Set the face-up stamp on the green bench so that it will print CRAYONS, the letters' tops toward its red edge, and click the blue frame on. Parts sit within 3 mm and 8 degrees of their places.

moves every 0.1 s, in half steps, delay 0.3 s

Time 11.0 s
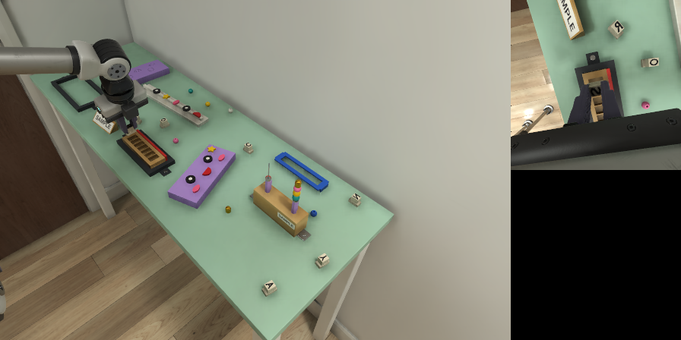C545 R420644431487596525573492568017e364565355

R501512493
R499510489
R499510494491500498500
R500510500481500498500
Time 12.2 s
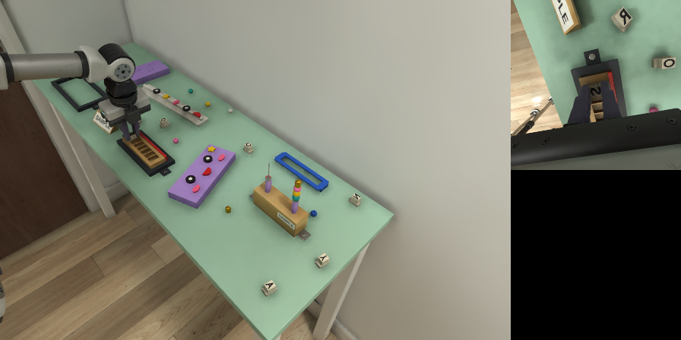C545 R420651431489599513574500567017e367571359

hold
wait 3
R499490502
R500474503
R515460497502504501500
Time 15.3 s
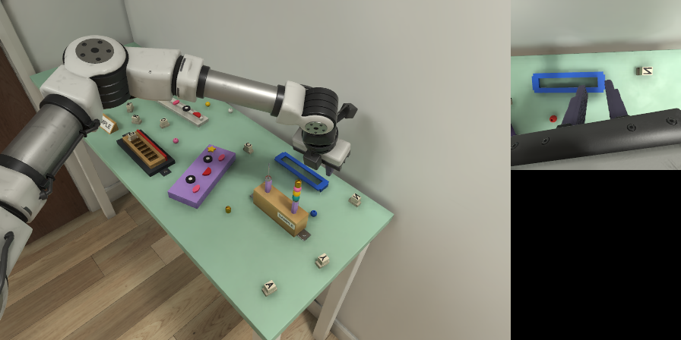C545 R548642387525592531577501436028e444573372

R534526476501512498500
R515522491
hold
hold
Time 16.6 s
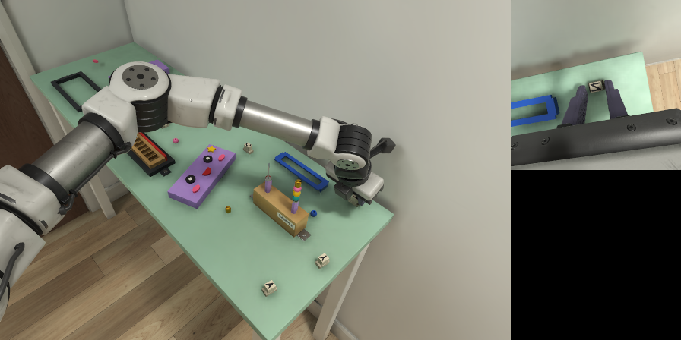C545 R562653378531591528568500427028e455581369

hold
R500498500
R500482500
R499462502
R492434504501500498500
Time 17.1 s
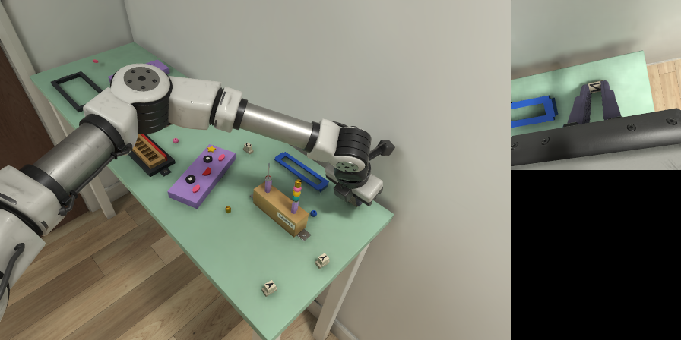C545 R562654378531591528568500427017e455581369

R478418508
R446414521501492498500
R410428534500484497500
R384454545500474497500
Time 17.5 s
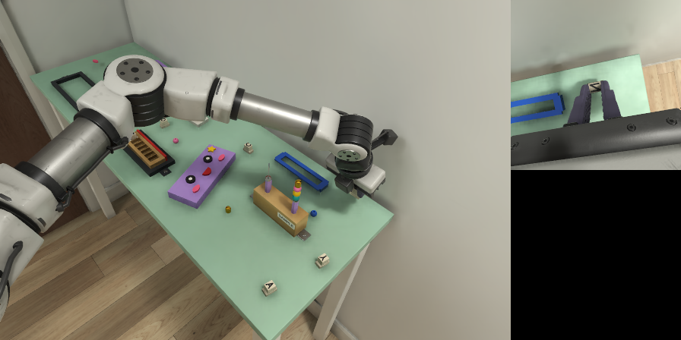C545 R559640379532590529568500427017e452575370

R374478549500468497500
R368494550500462497500
R366498548501458496500
R366500548502456497500
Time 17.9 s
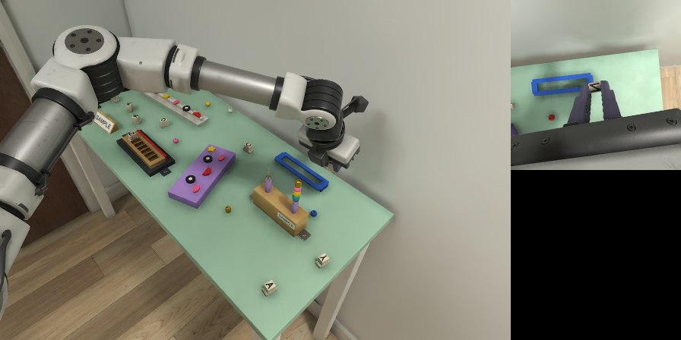C545 R536632388528589535580498441017e433566373

R366500548501454498500
R365500550501452498500e405490489
R365500550502450497500e403512491
R365500547504450498500e407512486
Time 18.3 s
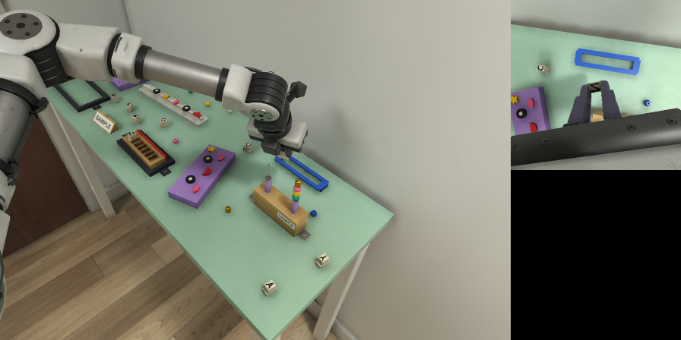C545 R513632396520588542593496464017e412562373

R365500547504450498500
R365500547504452498500
R363500546503452500500
R363500546503452500500
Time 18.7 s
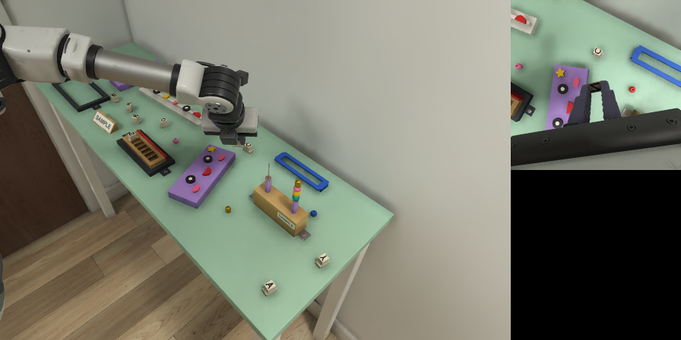C545 R486632406506587549600494497017e393563370

R365500547503452500500
R363500546503452500500
R364502544503454500500
R369508542502458501500
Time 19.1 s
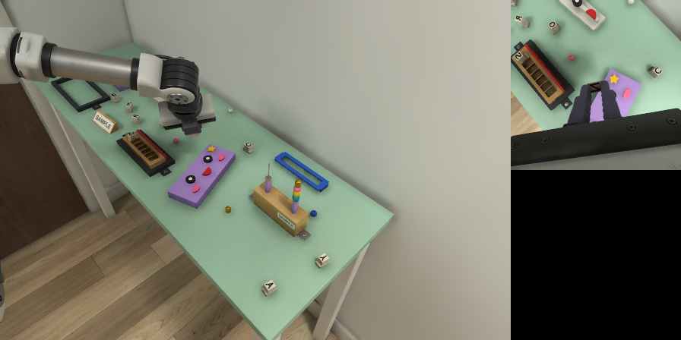C545 R458632416491586550595493530017e378562364

R378520540502462501500
R403538531502468501500
R433554521502476501500
R466552511500484500500
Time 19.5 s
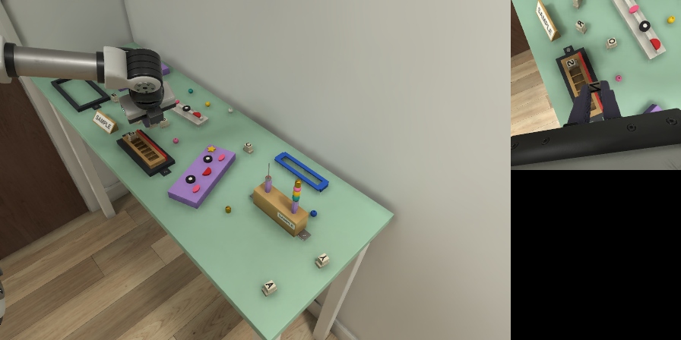C545 R432633424476586546582492556017e367562357

R486540505500490500500
R498522499
hold
hold
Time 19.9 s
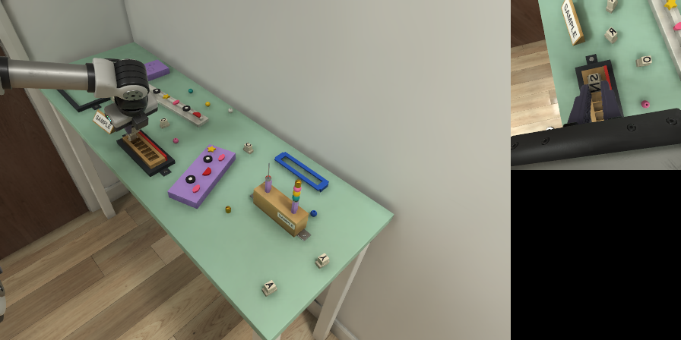C545 R423643428471586543574492567017e365568358

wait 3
R500510503
R502522504
R500524503
R500518500
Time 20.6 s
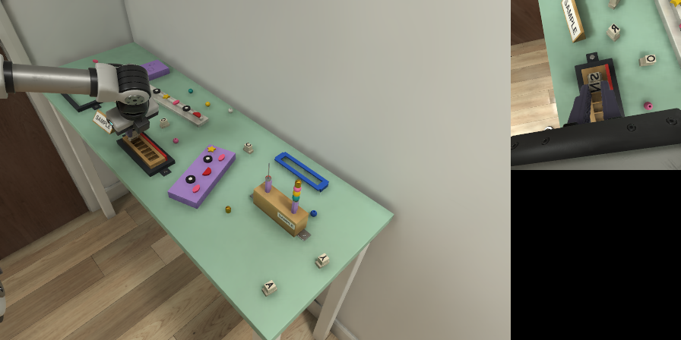C545 R423644427470585543574492567017e366568358

R499510494
R500508490
R499508494490502500500
R499508502481502498500
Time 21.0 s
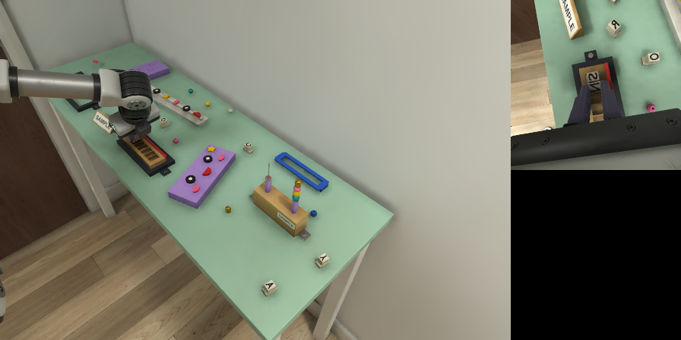C545 R423648428470585543574492567017e366571359

R501510506480500497500
R501510506486500499500
R500506503493500499500
hold
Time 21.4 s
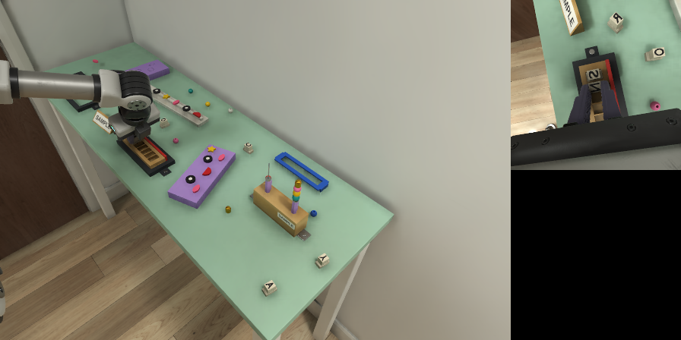C545 R423650427471589536574497567017e367572360

hold
R500500500500500500510
R500500500500500500506
hold
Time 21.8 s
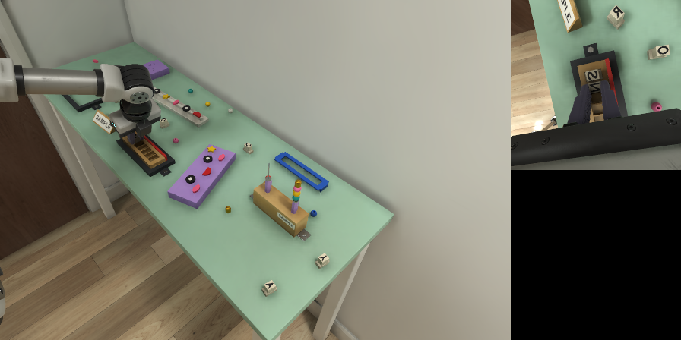C545 R423650428472591532574500567017e367573360

hold
hold
hold
R499492502
R499476502498500499500
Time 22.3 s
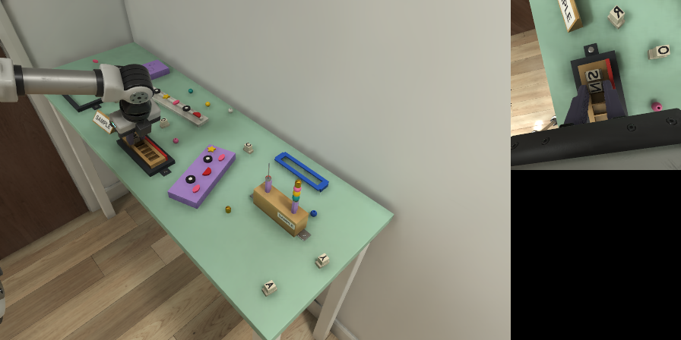C545 R423650428472591532574500567023e367572360

R506462512494502495505
R518458529486504489500
R534468557478506480500
R547484580468510473500
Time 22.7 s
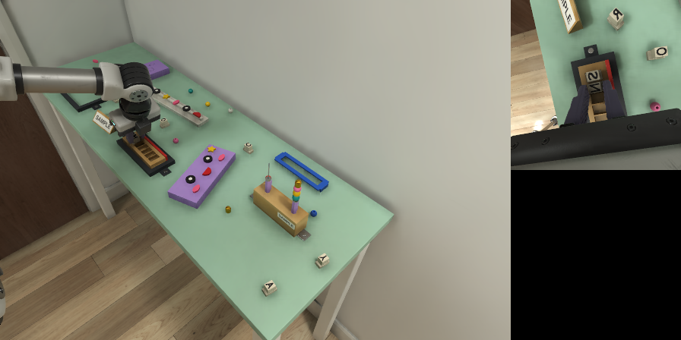C545 R423648428472591531574500567023e367571360

R552502586465510470500
R547514580467510474500
R534524557476508482500
R520530530486504489500
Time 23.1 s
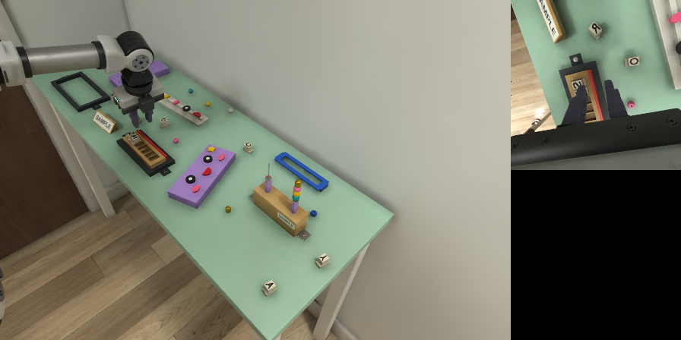C545 R430642440488598515578500563028e377577367

R507524511494502495500
hold
R500502500
hold
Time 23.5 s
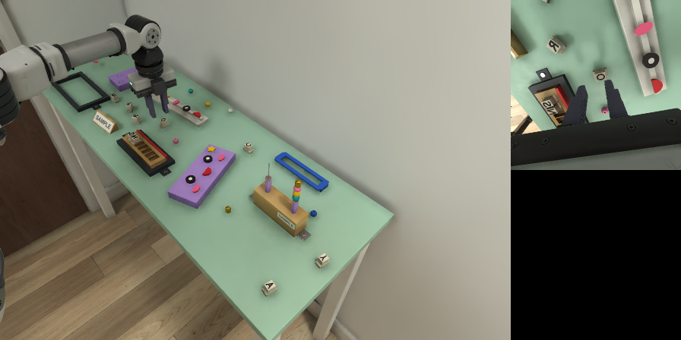C545 R436647450500600500580500560028e389584373

hold
R502506507500496500500
R507512511500492500500
R508522509
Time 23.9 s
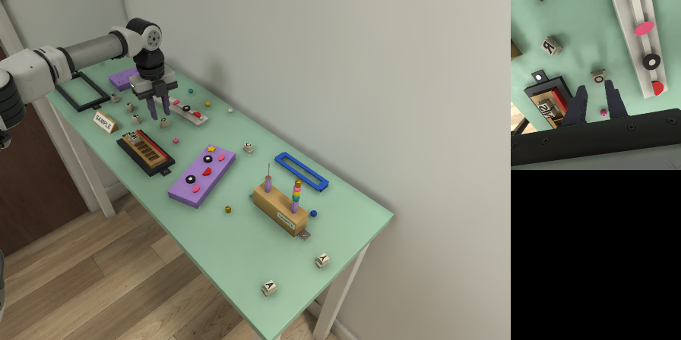C545 R437647450500600500581500559028e389584373

R505528504
R500530500
R500528500
R500518500
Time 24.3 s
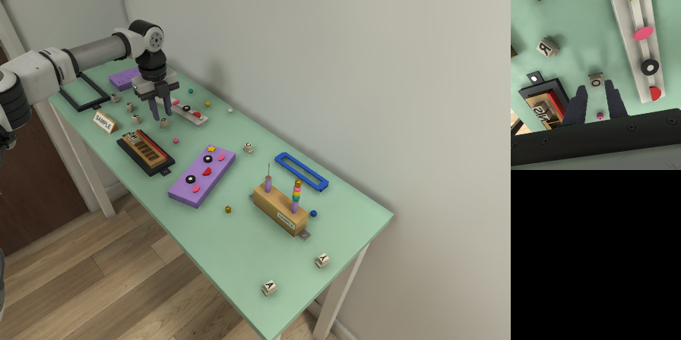C545 R438650451500600499578500562028e392586374

hold
hold
R500498500501500498472
hold
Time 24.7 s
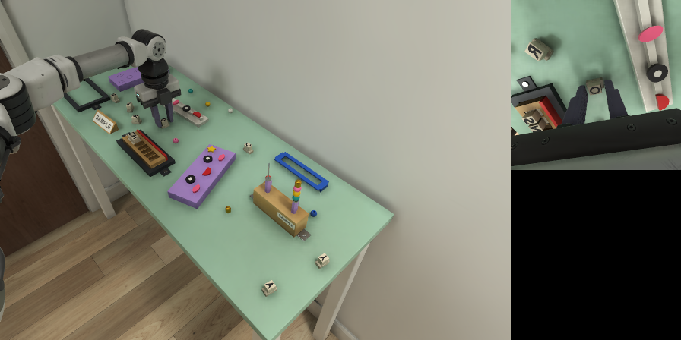C545 R438655451500600500578500562028e392588374

hold
hold
hold
hold
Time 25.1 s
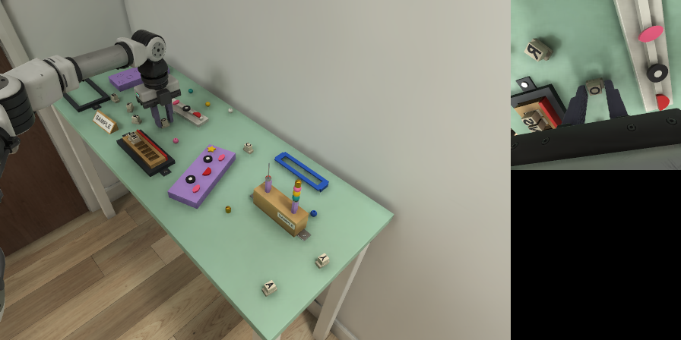C545 R438655451501600500578499562028e391588373

R500492500
R500478500
R498458496502500501500
R495442491503498502500
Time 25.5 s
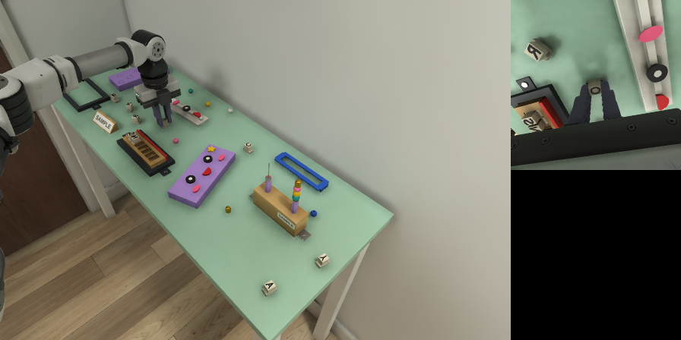C545 R438655451501600500578499562017e391588374

R486436472504496501500
R476446443508496499500
R467464419510494500500
R461484404512494501500
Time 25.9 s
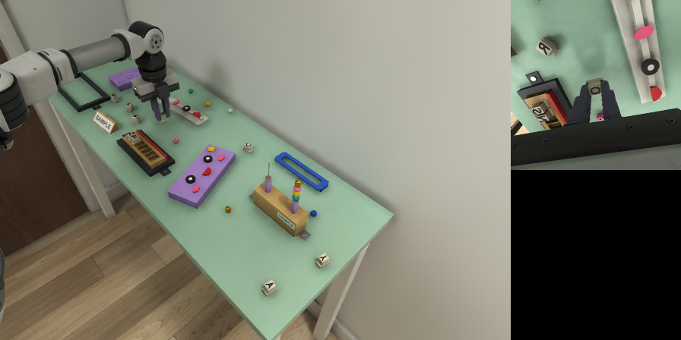C545 R437646450500600502578499563017e387582372

R463502408510494500500
R467514421508496499500
R477520444
R488524470502498501500
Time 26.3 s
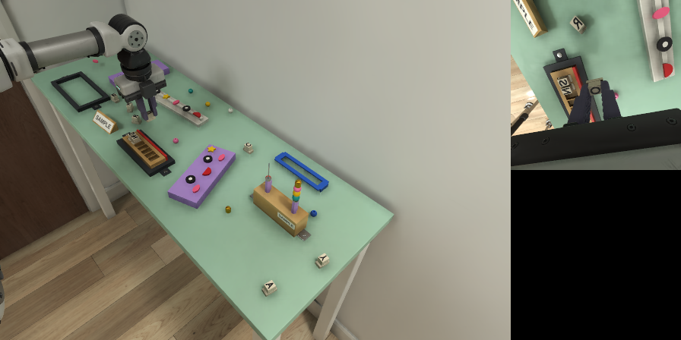C545 R430640434499599510576495565017e367575361

R497520488
R500512497
hold
hold
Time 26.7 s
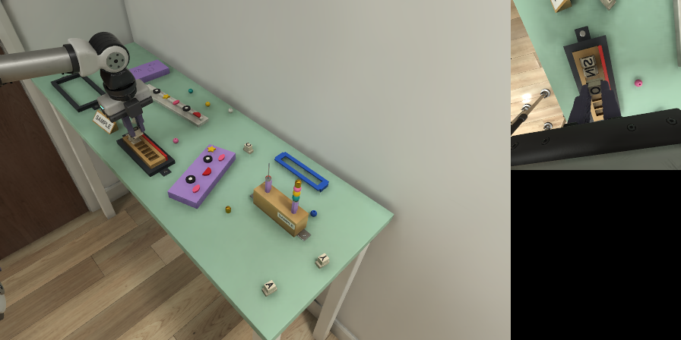C545 R426644424498599513574493567017e361575356

hold
R499512502501498498500
R499522502
R500524500
R501516498
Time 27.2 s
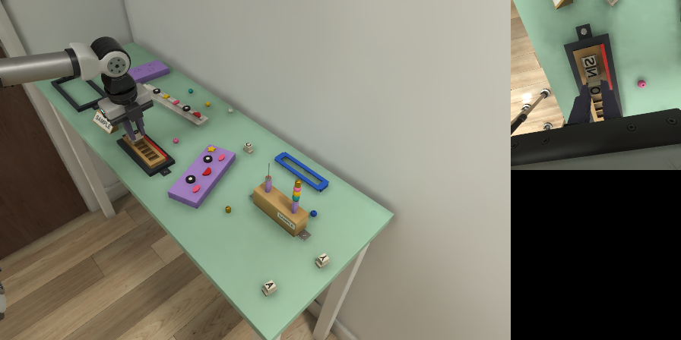C545 R426645424498599513574493567017e360576356

R499512494
R500510490497500500500
R499508494490500500500
R500508503481500498500
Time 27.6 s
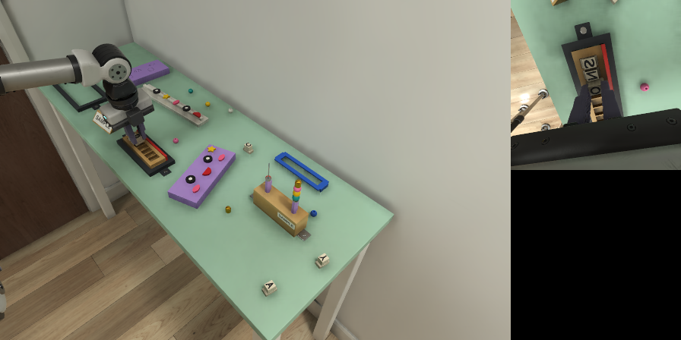C545 R426649424499599513574492567017e360578356

R499510504480500497500
R501510506484500498500
hold
hold
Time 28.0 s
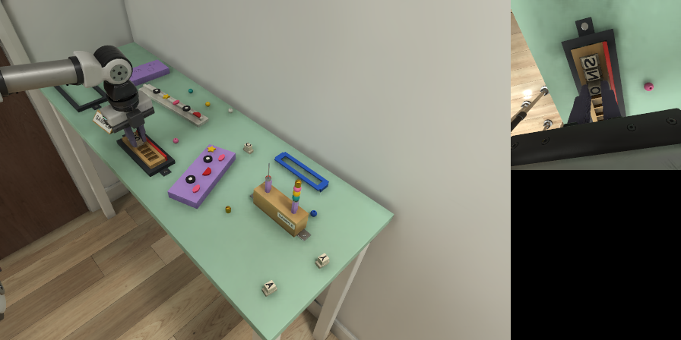C545 R426650424500600505574497568017e363580358

hold
R500500500500500500510
R500500500500500500506
hold
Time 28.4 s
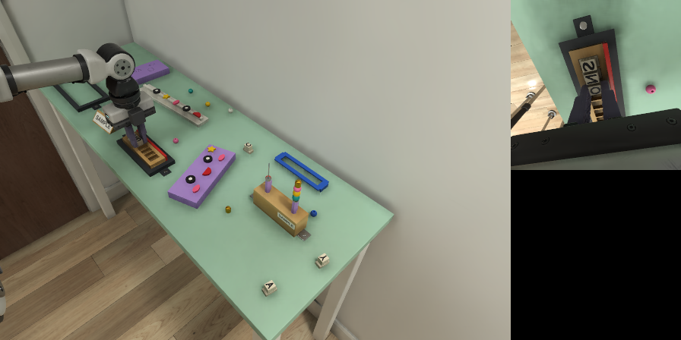C545 R426651424500600500574500568017e364581359

hold
hold
hold
R500496500
R500482500
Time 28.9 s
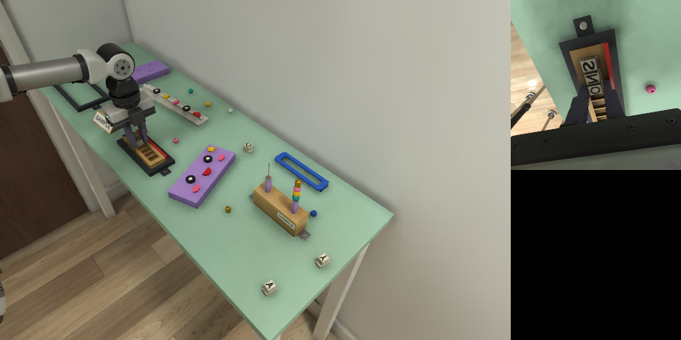C545 R426651424500600500574500568023e364581359

R504462498
R519446485
R543442465502502501505
R569454440502504501500
R592474420502504501500
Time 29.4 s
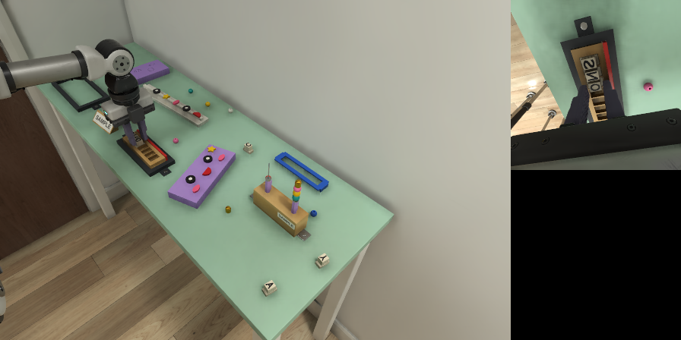C545 R427646424500600500574500568023e364577359

R601490409502504501500e528488516
R603498406502506501500
R602500404500506500500
R602500404500506500500
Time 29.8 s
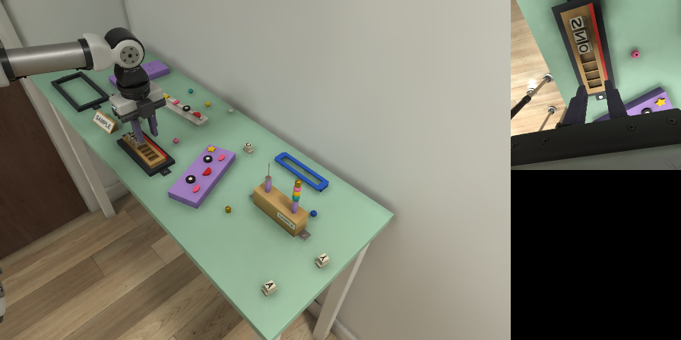C545 R441639411499600502575499566028e367572360

R602500404502506501500
R602500404502506501500
R603500406502506501500
R605500407502506501500
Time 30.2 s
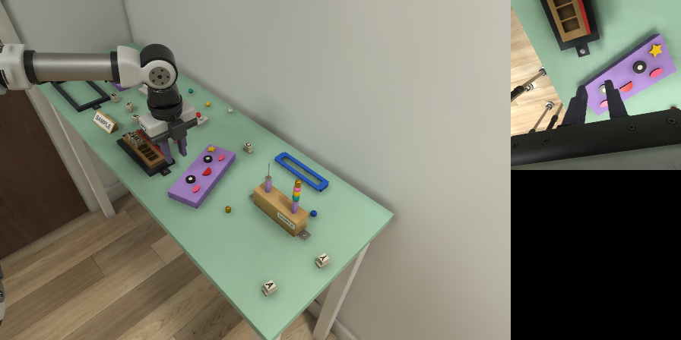C545 R461639392499600503578499563028e378569366

R607500408502506501500
R607500411502506501500e616500527
R609500415502506501500
R614500419502506501500
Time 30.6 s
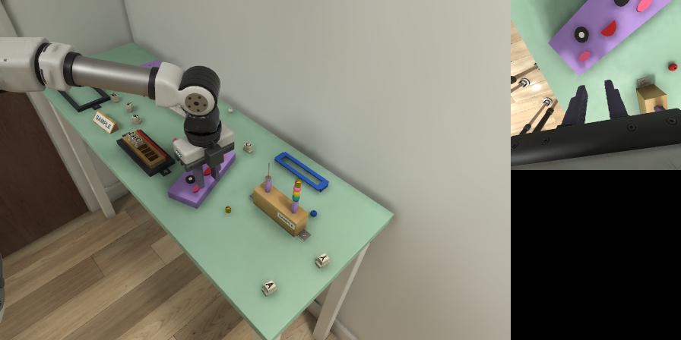C545 R482639373497600505580499560028e397567372

R616500423502506501500
R618500427502506501500
R620504433502506501500
R618510439
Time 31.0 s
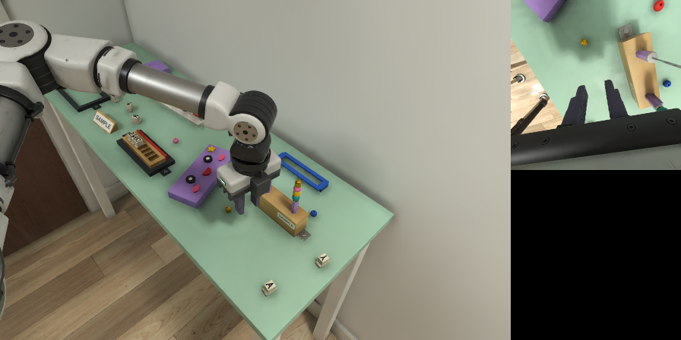C545 R504639356496600506583500556028e423567375

R602524453500504500500
R579534467501504498500
R545540484
R521534493
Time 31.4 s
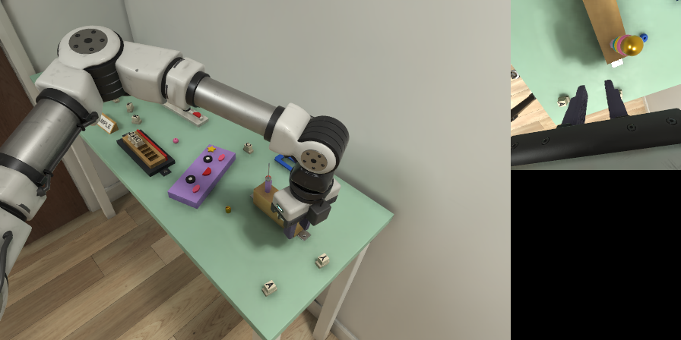C545 R528640342495600507584500554028e449569370

R506522499500500500500
hold
hold
hold
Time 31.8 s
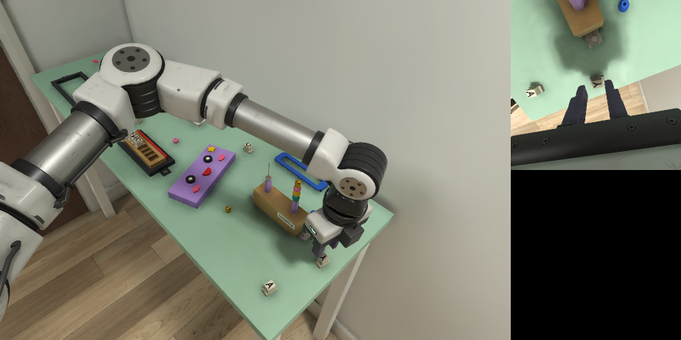C545 R536647339496600507585500552028e456573368

R499516502
R499532502
R499538502500502500500
R500530500500502500472
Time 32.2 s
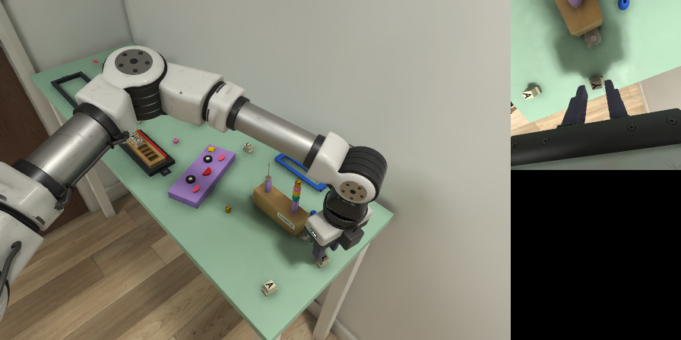C545 R536648339496600508585500552028e456573368

R500516500
hold
hold
R500498500
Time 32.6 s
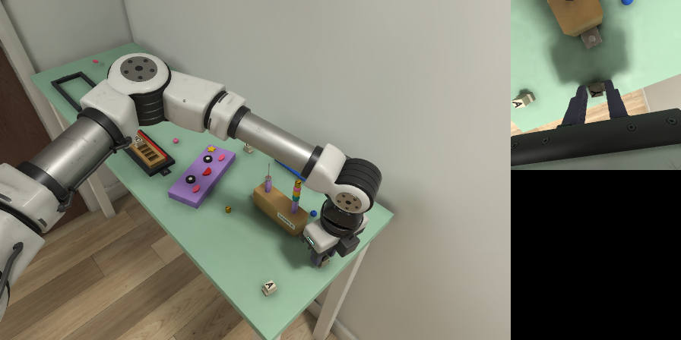C545 R536654339496600508586500551019e457576368

R500482500
R499462502500502500500
R485440509501516498500
R465430519501532498500e451468515
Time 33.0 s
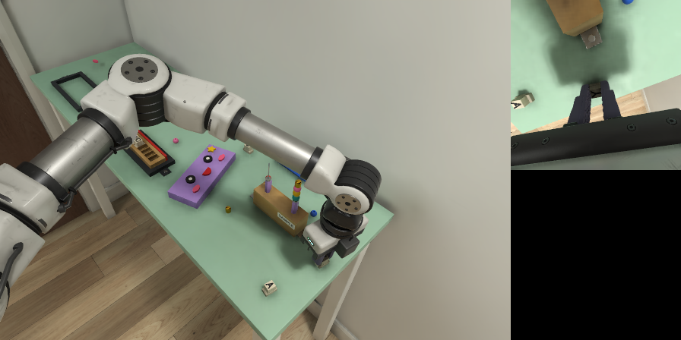C545 R536653339495600507586500551017e457576368

R429442539503550500500
R402464555502564501500
R386484569503574500500
R384494575501580498500
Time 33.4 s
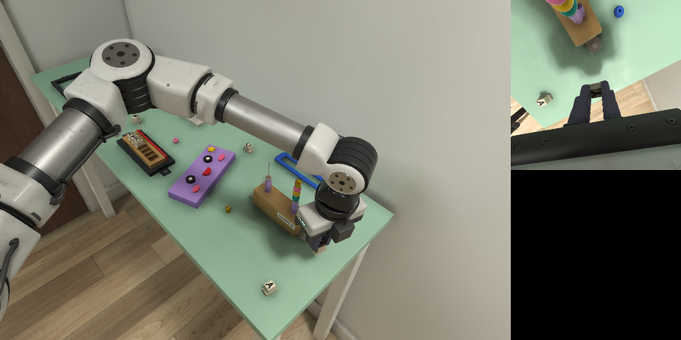C545 R530641343498600510594499534017e447570370

R387498577501584498500
R392500578501586498500
R396500579502588497500
R399500578502588497500e355532479
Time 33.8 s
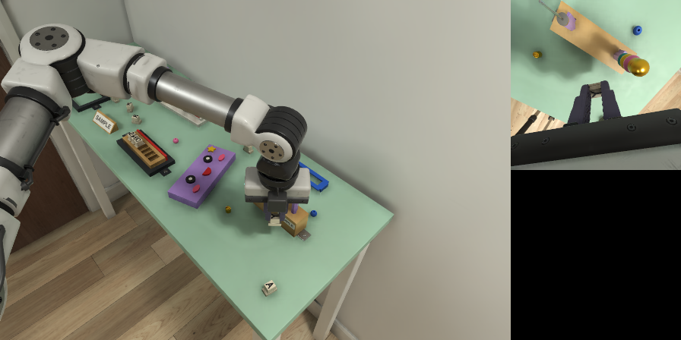C545 R507639358505599511598497480017e417568375

R400502580501588496500
R403502579501588496500
R404500582501590496500
R404500582500590497500
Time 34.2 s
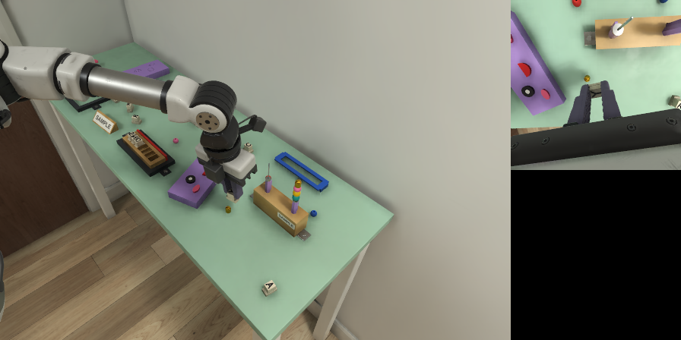C545 R484639376514599506564496423017e388574371

R402500584500590497500
R401502585500588497500
R397502587500588497500
R394502588498586499500
